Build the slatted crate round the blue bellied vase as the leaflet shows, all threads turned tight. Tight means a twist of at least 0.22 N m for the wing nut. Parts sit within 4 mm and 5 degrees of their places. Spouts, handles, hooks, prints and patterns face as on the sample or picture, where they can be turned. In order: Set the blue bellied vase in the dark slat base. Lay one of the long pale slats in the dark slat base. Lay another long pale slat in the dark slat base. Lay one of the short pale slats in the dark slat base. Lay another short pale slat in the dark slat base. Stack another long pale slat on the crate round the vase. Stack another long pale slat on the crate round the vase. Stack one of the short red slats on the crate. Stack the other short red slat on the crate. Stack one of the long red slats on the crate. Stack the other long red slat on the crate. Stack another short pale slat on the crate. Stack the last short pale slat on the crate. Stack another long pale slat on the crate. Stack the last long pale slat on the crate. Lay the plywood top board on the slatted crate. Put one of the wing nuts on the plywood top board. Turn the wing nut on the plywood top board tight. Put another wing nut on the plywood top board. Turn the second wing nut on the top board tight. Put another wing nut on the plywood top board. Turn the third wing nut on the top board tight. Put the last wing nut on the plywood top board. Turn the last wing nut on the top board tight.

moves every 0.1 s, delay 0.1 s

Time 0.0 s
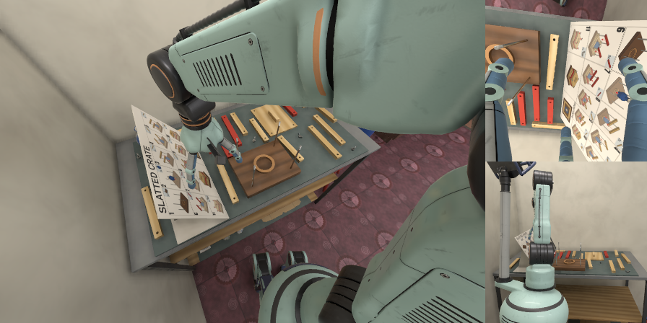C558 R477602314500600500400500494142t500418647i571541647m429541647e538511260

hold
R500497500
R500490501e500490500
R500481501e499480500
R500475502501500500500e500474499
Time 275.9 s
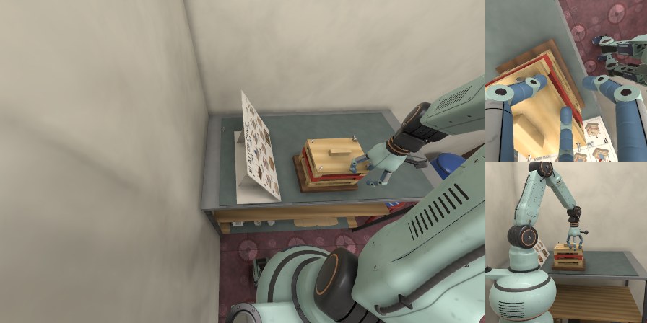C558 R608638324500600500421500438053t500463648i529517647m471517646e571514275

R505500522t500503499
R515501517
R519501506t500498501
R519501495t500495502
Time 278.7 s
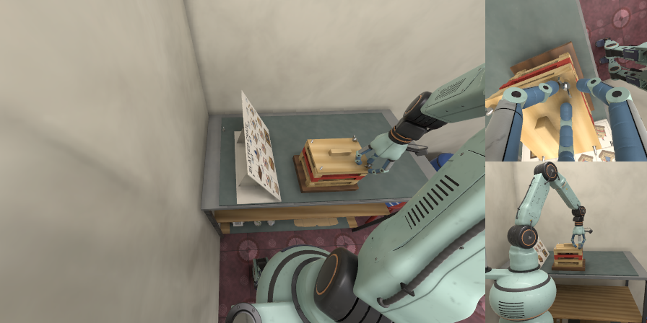C558 R616638334500600500425500434028t500481647i520512648m479512647e576518281

hold
hold
hold
hold
R501500502500524500500
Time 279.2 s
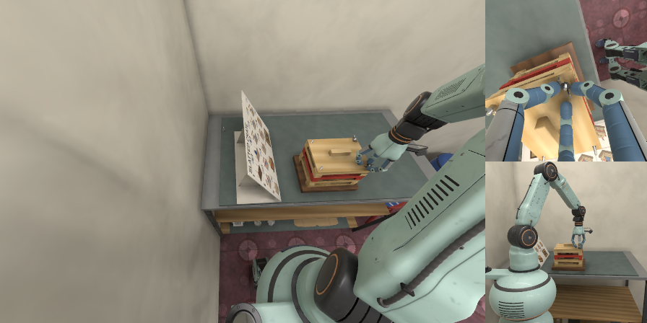C558 R616638334500600500425500434021t500482647i513508647m480512646e576518281

R502500503500548500500
R502500503500557500500
R503500503500557500500
R503500502500556500500i498501499
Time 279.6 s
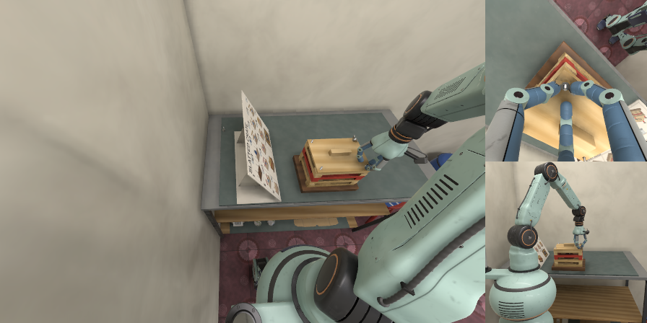C558 R616638335500600500401500485021t500482647i514507647m480512646e576519282

R504500501500557500500t500501499i497501498
R504500500500558500500
R504500499500557500500t500502499i496502498
R504500498501557500500i496501498
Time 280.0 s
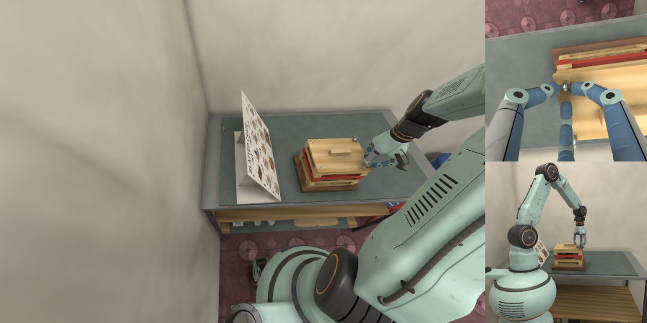C558 R618638335500600500424500565021t500483646i514508646m480512646e577519282

R504500498501558500500
R503500497500556500500
R502500496500556501500
R501499496500550501500
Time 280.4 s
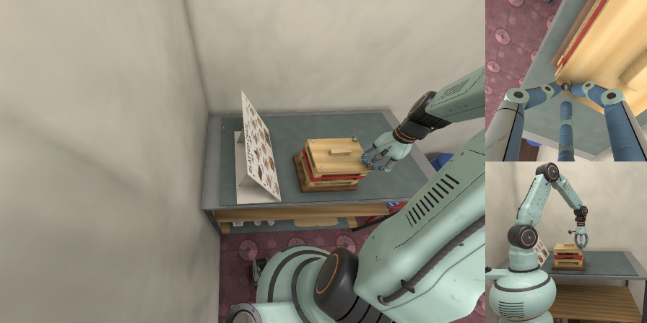C558 R620638334500600500500500600021t500484646i513509646m480512646e578519282

R501499497500542500500
R500500498500531500500
R500500498500521500500t500498501i499498501
R500500499500512500500t500497501i498496501
